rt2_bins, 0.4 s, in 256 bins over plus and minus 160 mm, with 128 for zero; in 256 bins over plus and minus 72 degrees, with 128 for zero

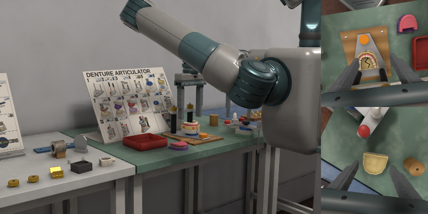R 562 -285 876, 0 0 -100, 89 46 0, 82. L 533 36 920, -1 1 -100, -1 100 1, 82. Base. Camera -614 1078 1220, 78 -61 -17, -61 -79 1

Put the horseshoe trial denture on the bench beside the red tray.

0 128 128 128 128 128 128 92 136 117 123 128 128 128 92 128 128 128
